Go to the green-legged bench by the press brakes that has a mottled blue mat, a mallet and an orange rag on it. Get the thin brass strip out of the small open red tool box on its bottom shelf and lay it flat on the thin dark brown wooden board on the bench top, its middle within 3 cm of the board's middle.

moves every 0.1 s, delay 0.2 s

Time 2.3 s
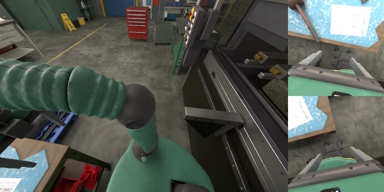C550 R421585274500600501517499599110e494544284 L386582189500600501517499599110e456549189 E420550

B520444542
B522441544
B523439546
B523439546
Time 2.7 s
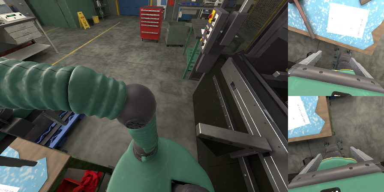C550 R421586274500600500517500599110e494544282 L386582189500600500517500598110e456548188 E420550

B523440545
B522442543
B519447540
B517453535
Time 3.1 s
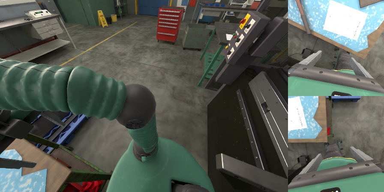C550 R421586273500600500517500599110e494544281 L386582188500600500517500599110e456548186 E420550

B514461529
B511469523
B507479516
B504489508
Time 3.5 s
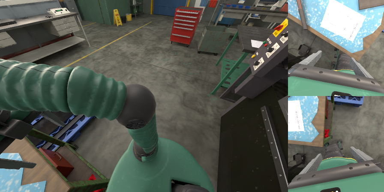C550 R421586272500600500517500599110e494544279 L386582188500600500517500599110e456548185 E420550

B501495504
B498494507
B495488515
B493480524
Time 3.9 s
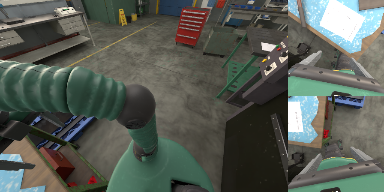C550 R421586272500600500517500599110e494544280 L386582187500600500517500599110e456548185 E420550

B491473532
B489467539
B488461546
B487456553
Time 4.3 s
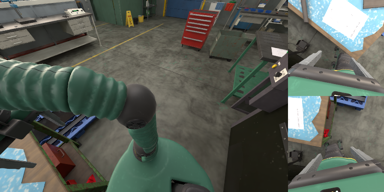C550 R421586273500600501517499599110e495544283 L386582189500600500517500599110e457548188 E420550

B485451560
B484446565
B483442569
B482439573
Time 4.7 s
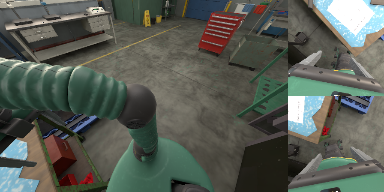C550 R421586274500600500517500599110e495544282 L386582189500600500517500599110e457548188 E420550

B482436577
B482434579
B481432580
B481432581
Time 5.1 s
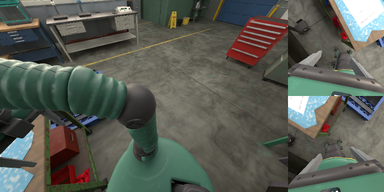C550 R421586273500600500517500599110e494544282 L386582189500600500517500599110e456548188 E420550

B481432581
B481433580
B482434579
B483437576
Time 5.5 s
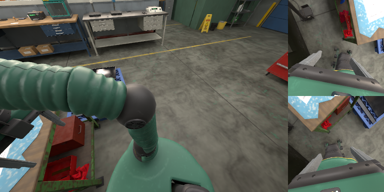C550 R421585273500600500517500599110e493544282 L386582189500600500517500599110e456548187 E420550

B483440572
R500499500 B483443567
B484448562
B486453557
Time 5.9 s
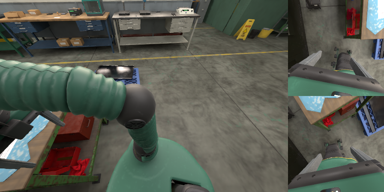C550 R421586273500600500517500599110e493544281 L386582188500600500517500599110e456548186 E420550

B487458551
B489463543
B491470536
B492476529
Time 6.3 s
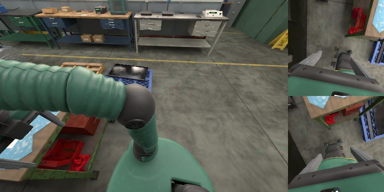C550 R421586272500600500517500599110e493544281 L386582188500600500517500599110e456548186 E420550

B494483521
B497490512
hold
hold
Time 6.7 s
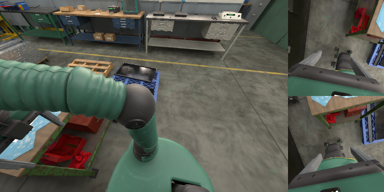C550 R421586272500600500517500599110e493544280 L386582188500600500517500599110e456548185 E420550

hold
hold
hold
hold
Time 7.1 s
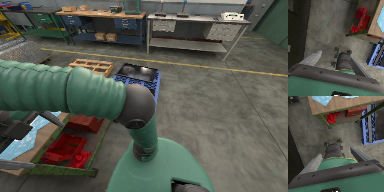C550 R421586272500600500517500599110e494544281 L386582188500600500517500599110e456548186 E420550

hold
hold
E503501
E518501
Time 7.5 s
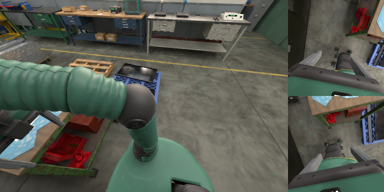C550 R421586273500600500517500599110e494544281 L386582188500600500517500599110e456548186 E420550

E545502
E578502
E609503
E631504
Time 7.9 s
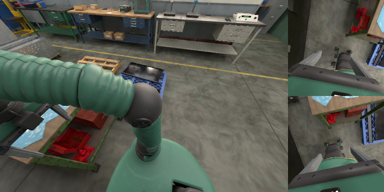C550 R426585281500600500528500596110e499544281 L382582201500600500528500596110e451548191 E426550

E642504
E641504
E627504
E603503
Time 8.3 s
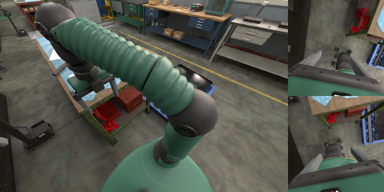C551 R463585313500600500575500566110e525543274 L383582268500600500575500566110e437548223 E459551

E569502
hold
hold
hold
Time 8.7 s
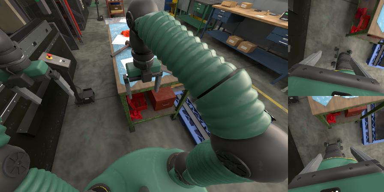C552 R500585320500600500596500529110e540543259 L409581313500600500596500529110e439548250 E483552

hold
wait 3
R501500499 L501499499
R501502499e500504501 L501502499e500504501
R501506499e500508501 L501506499e500508501
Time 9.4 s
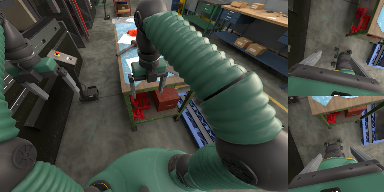C552 R502585320500600500596500526110e541543258 L411581316500600500597500526110e439548252 E485552

R500510499e499513501 L501510499e499513501
R500514499e499516501 L501514499e499516501
R501518499e500519501 L500518499e500520501
R501522499e500521500 L500521499e501521500
